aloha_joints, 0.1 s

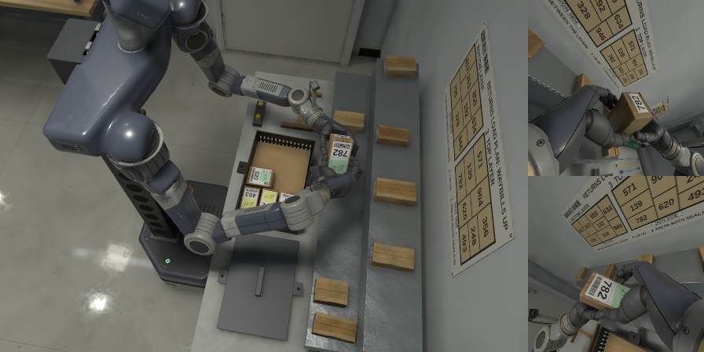R joints 25 34 -26 92 67 -71 36, 552 -46 337, -11 92 -37, 99 8 -8, 55, tips 15 12 125, 24 82 126, 6 82 125, -10 41 62, -21 39 56. L joints 40 21 -57 90 94 -30 25, 551 -10 317, 9 -99 13, -99 -8 9, 55, tips 14 -10 124, 24 -79 125, 6 -80 126, -10 -43 56, -22 -42 51. Torso joints 653. Base. Camera 448 -649 1312, -8 47 -88, 98 18 0
[0.692, 0.360, -0.995, 1.573, 1.645, -0.515, 0.445, 0.57, 0.014, -0.010, 0.124, 0.024, -0.079, 0.125, 0.006, -0.080, 0.126, -0.010, -0.043, 0.056, -0.022, -0.042, 0.051, 0.439, 0.600, -0.456, 1.602, 1.169, -1.246, 0.637, 0.57, 0.015, 0.012, 0.125, 0.024, 0.082, 0.126, 0.006, 0.082, 0.125, -0.010, 0.041, 0.062, -0.021, 0.039, 0.056, 0.653, 0.000, 0.000, 0.000]

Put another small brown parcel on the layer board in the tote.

[0.692, 0.360, -0.996, 1.574, 1.644, -0.514, 0.447, 0.41, 0.016, -0.022, 0.124, 0.023, -0.073, 0.124, 0.006, -0.074, 0.125, -0.011, -0.043, 0.055, -0.021, -0.042, 0.051, 0.439, 0.600, -0.457, 1.602, 1.168, -1.245, 0.637, 0.42, 0.016, 0.023, 0.124, 0.023, 0.076, 0.125, 0.006, 0.075, 0.124, -0.010, 0.041, 0.058, -0.021, 0.040, 0.053, 0.653, 0.000, 0.000, 0.000]
